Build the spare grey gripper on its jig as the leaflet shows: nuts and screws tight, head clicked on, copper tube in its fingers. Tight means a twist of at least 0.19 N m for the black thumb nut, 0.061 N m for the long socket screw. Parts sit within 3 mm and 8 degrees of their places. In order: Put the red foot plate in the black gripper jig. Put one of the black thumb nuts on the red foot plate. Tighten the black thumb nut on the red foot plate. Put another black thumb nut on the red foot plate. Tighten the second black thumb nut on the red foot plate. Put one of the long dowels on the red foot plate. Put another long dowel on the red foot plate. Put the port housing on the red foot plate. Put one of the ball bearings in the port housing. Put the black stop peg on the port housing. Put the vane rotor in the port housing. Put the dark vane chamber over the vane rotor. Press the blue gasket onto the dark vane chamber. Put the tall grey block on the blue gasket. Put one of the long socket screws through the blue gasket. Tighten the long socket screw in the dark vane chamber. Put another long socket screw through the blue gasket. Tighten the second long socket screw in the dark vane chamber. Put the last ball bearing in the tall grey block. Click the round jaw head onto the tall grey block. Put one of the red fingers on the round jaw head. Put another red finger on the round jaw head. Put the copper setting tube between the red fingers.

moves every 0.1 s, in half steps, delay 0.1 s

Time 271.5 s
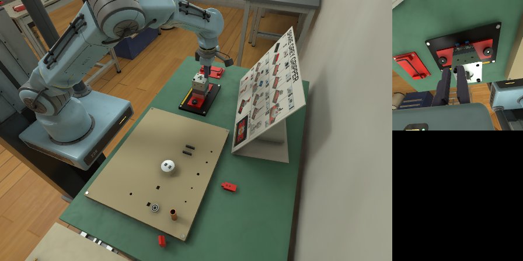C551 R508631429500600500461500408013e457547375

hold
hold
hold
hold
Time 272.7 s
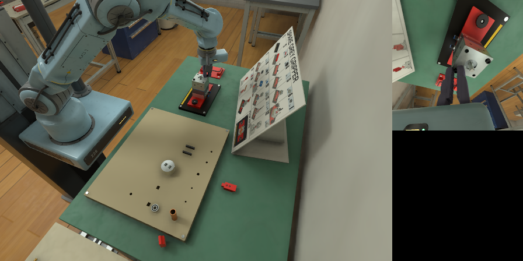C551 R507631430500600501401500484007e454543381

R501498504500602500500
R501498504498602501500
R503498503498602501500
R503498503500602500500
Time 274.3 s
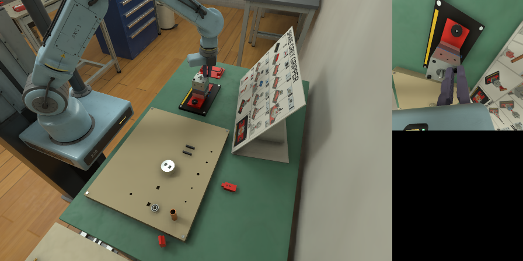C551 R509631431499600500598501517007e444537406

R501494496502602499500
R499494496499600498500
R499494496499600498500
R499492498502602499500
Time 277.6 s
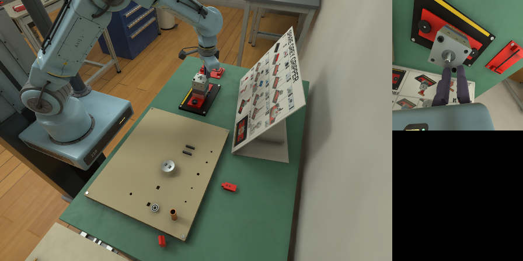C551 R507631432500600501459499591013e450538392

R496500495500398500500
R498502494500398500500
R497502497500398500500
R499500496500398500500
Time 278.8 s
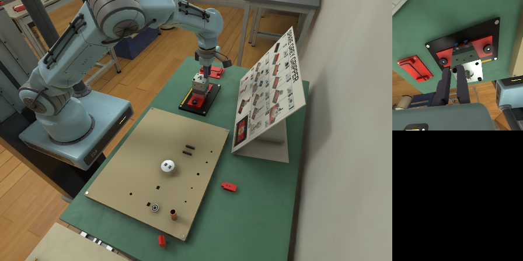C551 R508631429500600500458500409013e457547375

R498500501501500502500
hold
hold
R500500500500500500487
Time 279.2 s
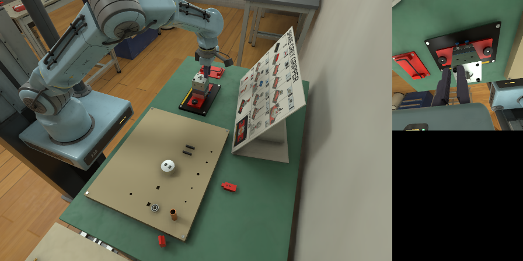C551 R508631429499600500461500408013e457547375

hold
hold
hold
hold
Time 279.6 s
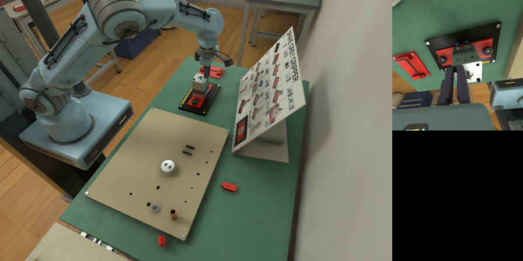C551 R508631430499600500461500408008e457547375

hold
R500500500500524500500
R498500501500566500500
R499500502499594498500
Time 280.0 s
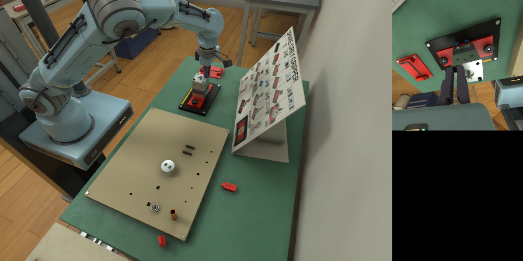C551 R508631430499600501448500414007e457547375

R499500502499602498500
R499500502500602500500
R501498502500600500500
R501498502498604501500e490490522
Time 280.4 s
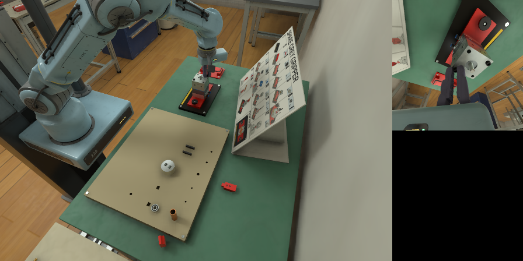C551 R507631430500600501403500475007e454543380

R501498502498600501500
R501498502500600500500
R501498502500602500500
R502498501498602501500
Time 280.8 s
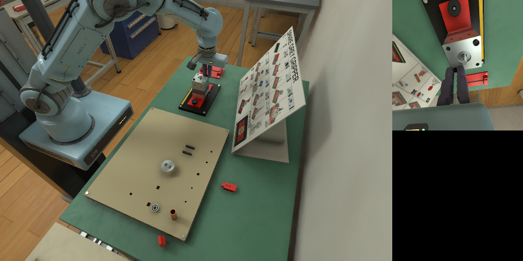C551 R507631431500600501413499550007e452541385

R502498499498602501500
R502496499500600500500
R502496499500602500500
R502496499498602501500
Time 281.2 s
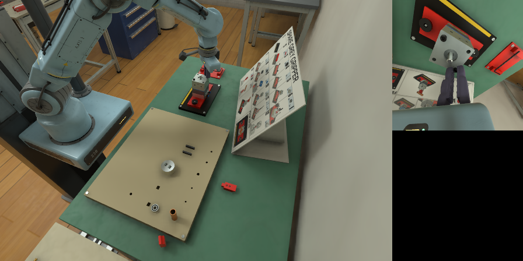C551 R508631431500600501474499597007e450539391

R502496499498602501500
R502496499500602500500
R501496498500602500500e491496519
R501496498500602500500
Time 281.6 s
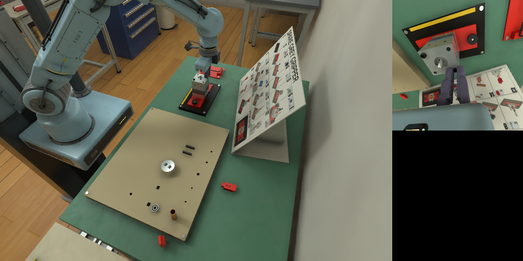C551 R509631431500600500550500587007e447538398

R501494498502602499500
R501494498502602499500
R501494498500604500500
R501494498500602500500
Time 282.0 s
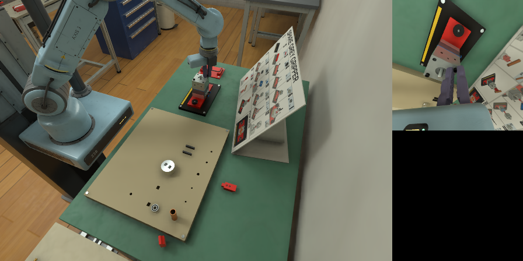C551 R509631431500600500597500526007e445537403

R501494498502600499500
R499494498502602499500
R499494498502604499500
R499492498500602500500
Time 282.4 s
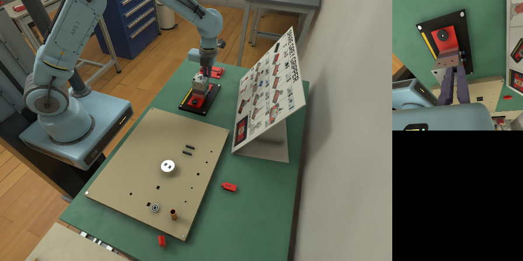C551 R509632430499600500587501451007e443537410

R499492498500602500500
R499492498501580498500
R502492499501536498500
R502494499499508498514
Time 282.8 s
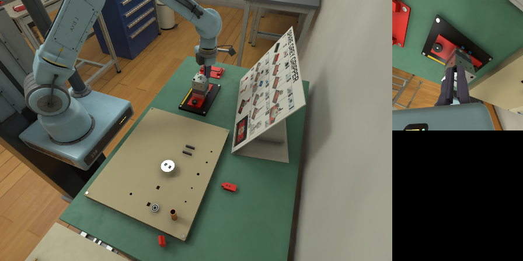C551 R508632430499600501540501408007e440537417

R502494499500500500506
hold
hold
R499502498
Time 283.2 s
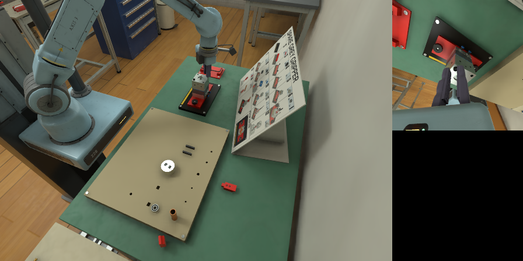C551 R509631430499600501539501408013e440537417

R501502496
R503500497500476500500
R504500501500436500500e510496472
R504500501499408498500
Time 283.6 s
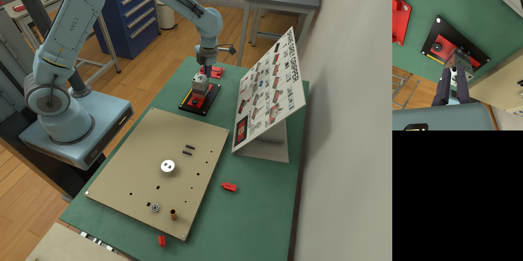C551 R509631429499600501552501414013e440537416

R503500503500398500500
R502500506498398501500
R502502506498398501500
R499502504500398500500
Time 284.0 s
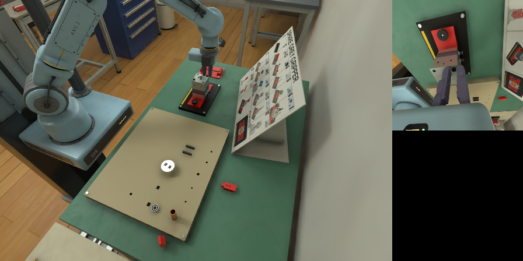C551 R510631430500600500597500474013e443537409

R499500504500398500500
R499500504500400500500
R498502507500400500500
R497502505498398501500
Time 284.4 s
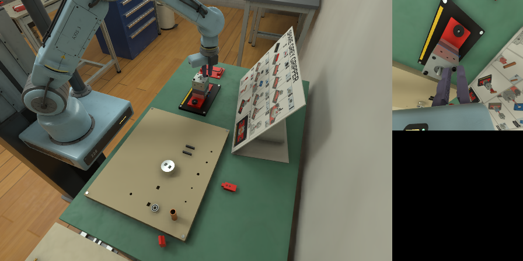C551 R509631431500600501587500550013e445537403

R495500504498398501500
R495500504500396500500
R494500502500396500500e513504465
R494502500500398500500
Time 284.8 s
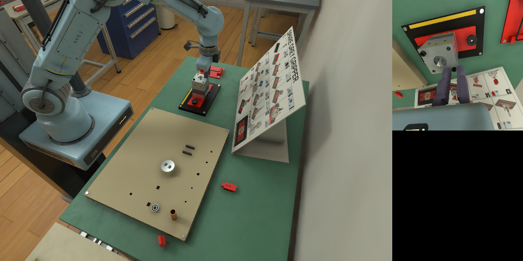C551 R509631432500600500525500597013e448538398

R496502499500400500500
R494500500500398500500
R495500497500400500500
R494500495500400500500
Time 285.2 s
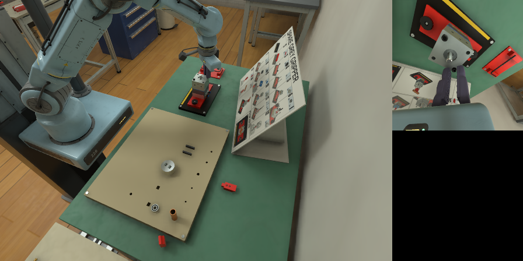C551 R507631432500600501450499587013e450539391

R497502497500396500500
R497502497500398500500
R498500494500400500500
R498500494500398500500
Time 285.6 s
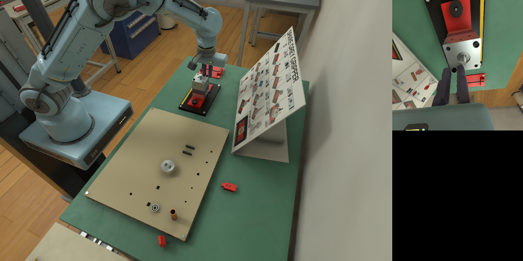C551 R507631431499600500404499527013e452541385

R500500494500396500500
R501500496500398500500e512516469
R503500495500398500500
R505502494500398500500
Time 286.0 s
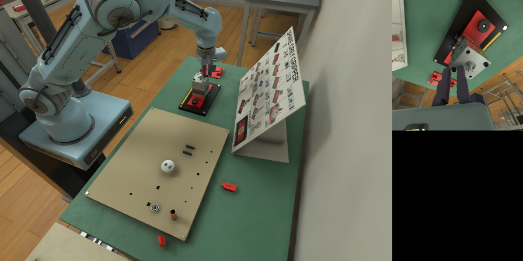C551 R507631430500600500413500451013e454543379

R506500498500398500500
R504500501500420500500
R502502501500464500500
hold
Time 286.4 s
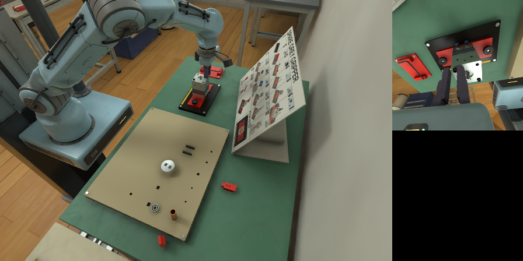C551 R508631429500600500460500408013e457546375

hold
hold
R500500500501502502487
hold
R500500500500500500500
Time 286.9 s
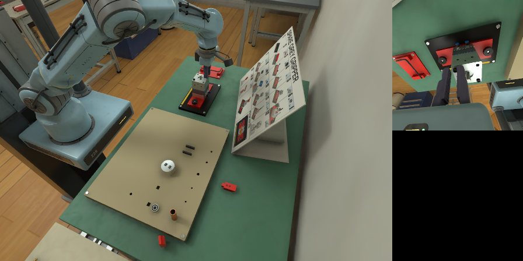C551 R508631430500600500461500408012e457547375

hold
hold
hold
R500500500500524500500
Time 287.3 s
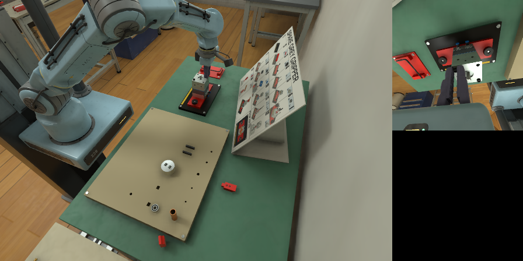C551 R508631430500600500461500408007e457547375

R498500501500564500500
R499498502500594500500
R499498502500602500500e491486517
R499498502499602498500
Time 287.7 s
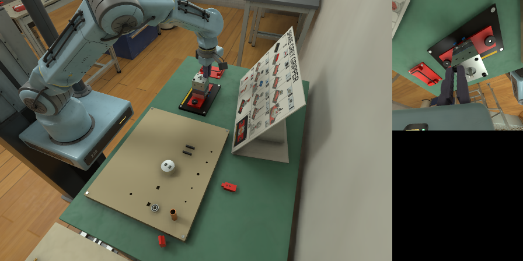C551 R507631430499600501426500432007e456545377

R499498502499602498500
R501498502498600501500
R501498502498602501500
R501498502500604500500
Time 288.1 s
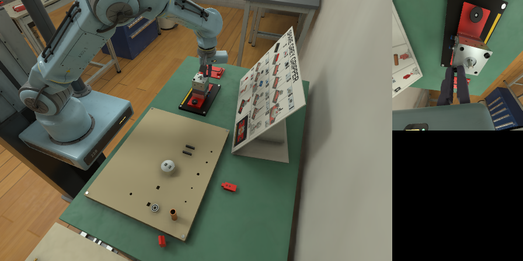C551 R507631431500600501400500503007e453542382

R501496502500600500500e489492520
R502496501498600501500
R502496501500602500500
R502496501500604500500
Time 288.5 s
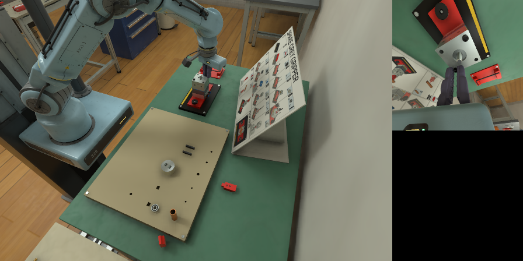C551 R508631431499600500431499573007e451540388

R502496499500602500500
R502496499498602501500
R502496499498602501500
R504494499500604500500
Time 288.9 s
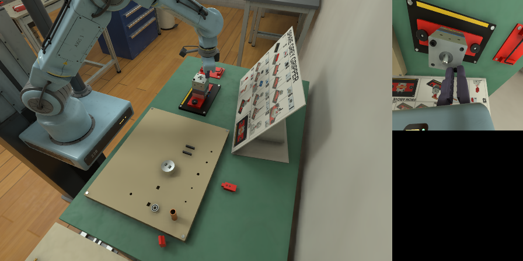C551 R508631431500600500503500600007e449538394

R503494497500602500500
R501494498500602500500
R501494498500600500500e491494519
R501494498502602499500
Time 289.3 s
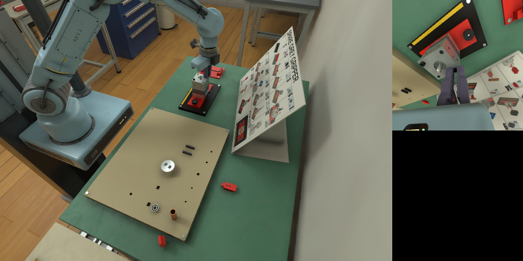C551 R509631431499600500573500569007e446537401

R501494498502602499500
R501494498500602500500
R501492498500604500500
R499492498500602500500
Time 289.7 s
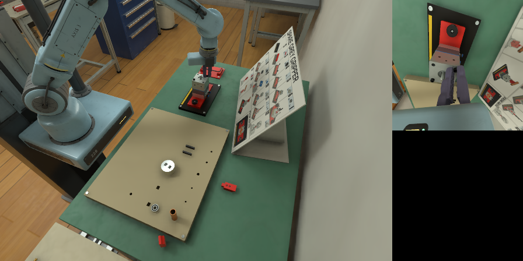C551 R509632430499600500600501497007e444537406

R499492498502600499500
R499492498501600498500
R499492498499600498500
R499492498500580500500
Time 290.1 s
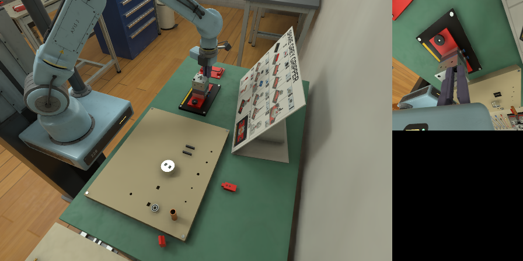C551 R508632430499600501569501428007e442537413

R500492500502536499500
R502494499501510498515
R502494499499500498506
hold
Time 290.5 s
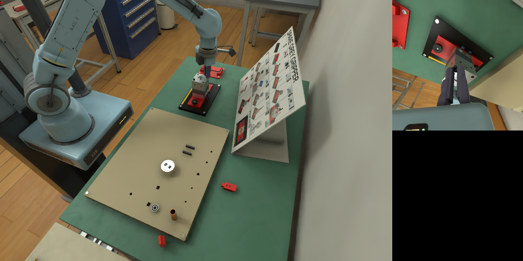C551 R508632430499600501538501408007e440537417

hold
R499502498
R501500496
R501500496500476500500
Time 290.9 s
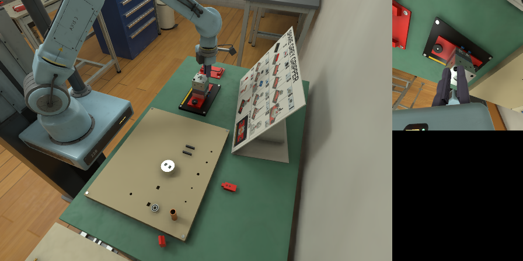C551 R509631430500600500539500408013e440537416

R504502499500436500500
R505502503500408500500
R504500505500398500500e516500464
R502500506498398501500
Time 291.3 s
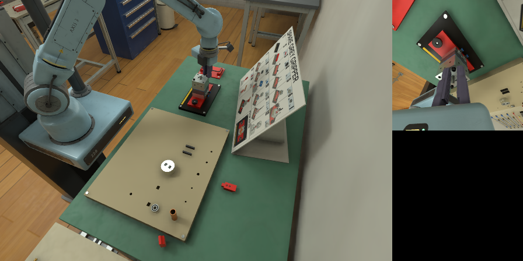C551 R509631429500600501573501432013e442537412

R503500503498398501500
R500500506500398500500
R499500504500398500500
R499500504498400501500
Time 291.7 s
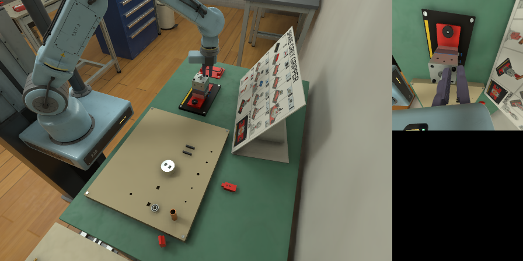C551 R510631431500600501600500504013e444537405

R497502505498398501500
R495502506500400500500
R495500504501400502500
R495500504501398502500
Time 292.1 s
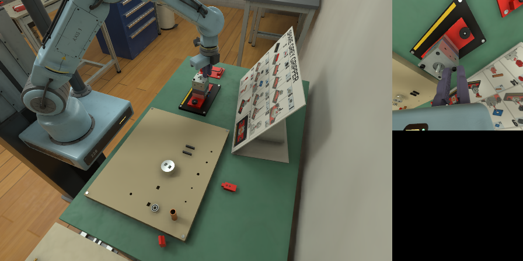C551 R509631432500600500569500573013e447537400

R494502502500398500500e511506467
R494502502499398498500
R496500499500398500500
R496500499500398500500
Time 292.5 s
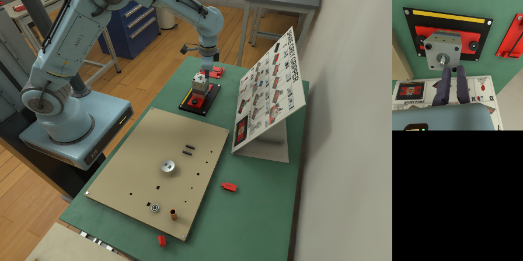C551 R508631432500600501497499600013e449538393

R495500497500398500500
R495500497500400500500
R494502495500400500500
R496502495500398500500
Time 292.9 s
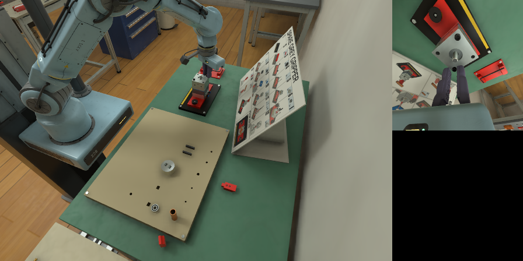C551 R507631432499600501427499569013e451540388

R498500494500398500500
R500500494500398500500e514512469
R500502494500396500500
R501502496500398500500
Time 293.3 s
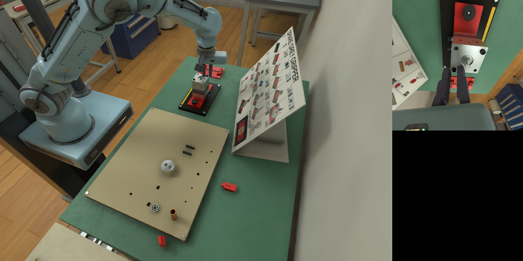C551 R507631430499600500400500498013e453542381

R501500498500398500500
R503500497500400500500
R506500498502404499500
R504500501501426502500
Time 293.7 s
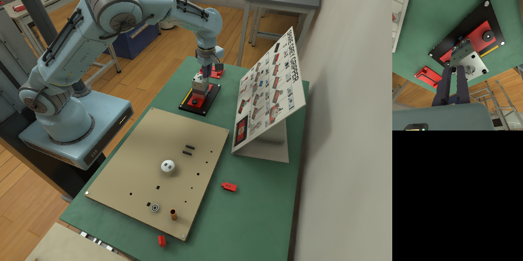C551 R507631430500600500430500428013e456545377

R504500499500460500500
R502500499500486500500
R500500500500496500500
hold
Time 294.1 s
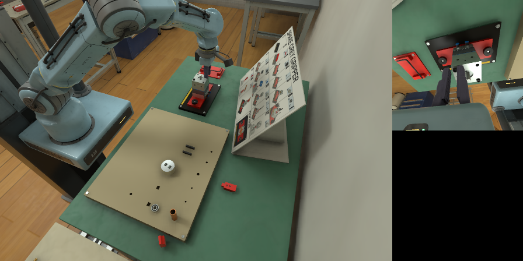C551 R508631429500600500461500408013e457547375

hold
hold
R500500500500500500487
hold
hold
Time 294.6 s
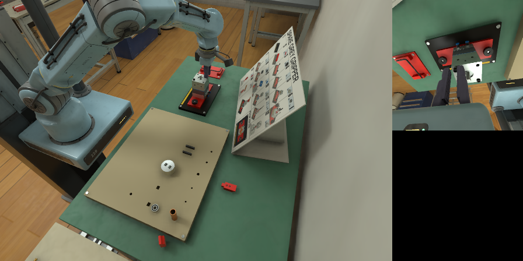C551 R508631430500600500461500408013e457547375

hold
hold
hold
R498500501500524500500e499502498
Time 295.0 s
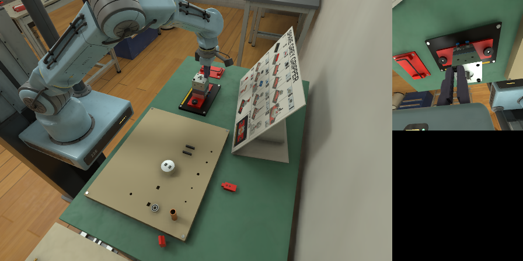C551 R508631430500600500461500408007e457547375

R498500501500562500500
R497500503500588500500
R497500503500596500500
R499500502500600500500
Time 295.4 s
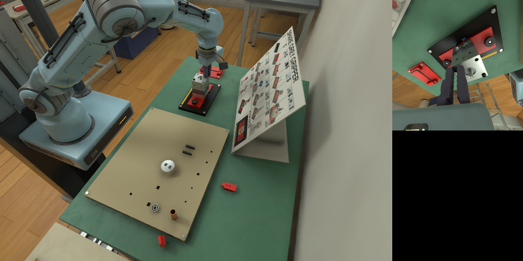C551 R507631430500600501428500430007e456546376

R499498502500598500500
R499498502498598501500
R499498502498600501500
R501498502500596500500e492490521
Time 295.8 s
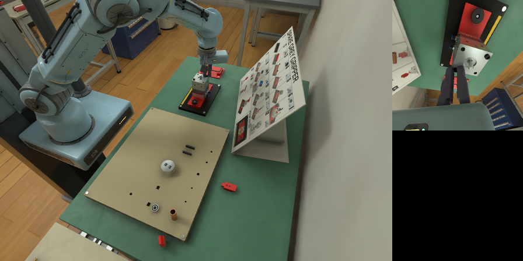C551 R507631431500600501400500499007e453542382

R501498502500598500500
R501498502500598500500
R502498501498598501500
R502496501498598501500
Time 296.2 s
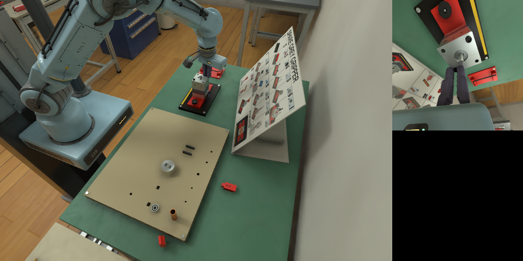C551 R507631431500600501426499567007e451540387

R502496501500596500500
R502496501500600500500
R502496499500598500500e492494521
R502496499500598500500
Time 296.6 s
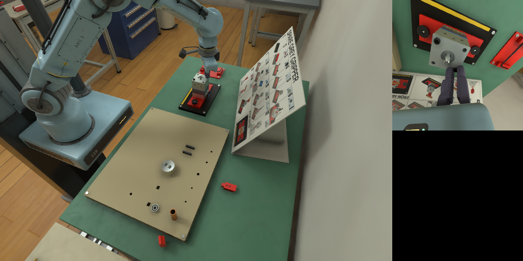C551 R508631431500600501491499600007e449538393

R504496499500596500500
R502496499500598500500
R501494498500600500500
R501494498500598500500
